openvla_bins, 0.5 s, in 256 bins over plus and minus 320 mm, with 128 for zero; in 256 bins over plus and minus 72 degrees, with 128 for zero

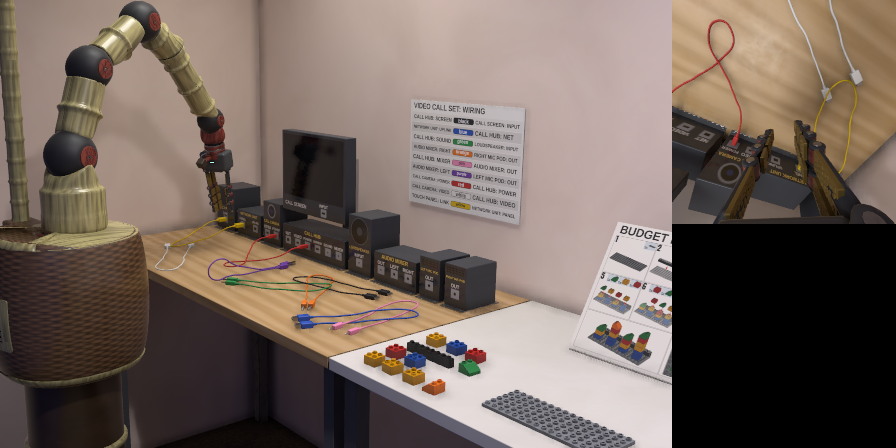R -359 -62 2642, 8 92 38, -92 -8 39, 33. Base. Camera 1451, 0 -98 -21

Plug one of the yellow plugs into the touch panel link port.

92 151 133 129 94 121 63 128 128 128
